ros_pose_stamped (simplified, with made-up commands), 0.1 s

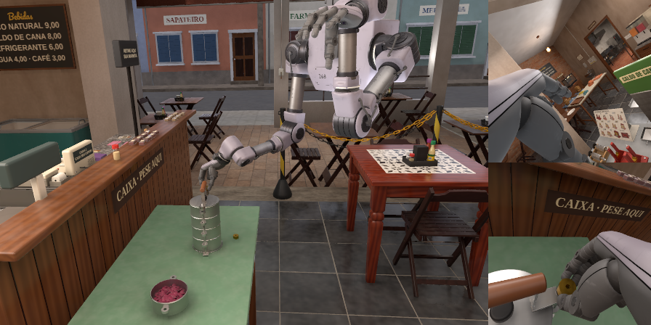R 451 -383 1023, 27 5 -96, 14 -99 -1, 18, tips 14 30 124, 22 63 125, 5 63 125, -11 40 59, -27 38 54. L 566 291 1588, 57 5 -82, -82 -2 -57, 96, tips 15 12 123, 26 -105 124, 5 -106 125, -16 -106 122, -40 -102 103. Base. Camera 1230 826 1601, -60 -73 -31, -77 64 -3
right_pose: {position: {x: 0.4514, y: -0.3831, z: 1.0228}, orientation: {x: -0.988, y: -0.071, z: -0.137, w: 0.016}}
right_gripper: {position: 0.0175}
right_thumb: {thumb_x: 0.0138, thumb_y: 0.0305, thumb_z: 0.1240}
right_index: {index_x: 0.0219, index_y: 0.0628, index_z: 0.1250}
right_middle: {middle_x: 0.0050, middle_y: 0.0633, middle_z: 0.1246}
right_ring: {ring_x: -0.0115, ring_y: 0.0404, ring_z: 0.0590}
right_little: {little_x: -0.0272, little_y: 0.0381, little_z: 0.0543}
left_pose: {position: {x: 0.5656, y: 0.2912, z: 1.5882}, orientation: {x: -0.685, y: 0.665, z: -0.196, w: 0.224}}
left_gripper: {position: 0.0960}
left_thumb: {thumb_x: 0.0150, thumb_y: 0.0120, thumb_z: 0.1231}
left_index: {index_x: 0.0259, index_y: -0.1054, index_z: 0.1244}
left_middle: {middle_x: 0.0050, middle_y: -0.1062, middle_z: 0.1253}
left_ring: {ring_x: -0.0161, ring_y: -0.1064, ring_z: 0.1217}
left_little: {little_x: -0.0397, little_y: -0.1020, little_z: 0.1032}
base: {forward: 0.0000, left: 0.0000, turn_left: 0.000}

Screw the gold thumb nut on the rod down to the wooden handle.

right_pose: {position: {x: 0.4535, y: -0.3832, z: 1.0238}, orientation: {x: -0.986, y: 0.098, z: -0.137, w: -0.014}}
right_gripper: {position: 0.0030}
right_thumb: {thumb_x: 0.0173, thumb_y: 0.0503, thumb_z: 0.1172}
right_index: {index_x: 0.0209, index_y: 0.0541, index_z: 0.1222}
right_middle: {middle_x: 0.0050, middle_y: 0.0544, middle_z: 0.1210}
right_ring: {ring_x: -0.0115, ring_y: 0.0409, ring_z: 0.0574}
right_little: {little_x: -0.0272, little_y: 0.0391, little_z: 0.0527}
left_pose: {position: {x: 0.5656, y: 0.2908, z: 1.5884}, orientation: {x: -0.685, y: 0.665, z: -0.195, w: 0.224}}
base: {forward: -0.0001, left: 0.0000, turn_left: 0.000}
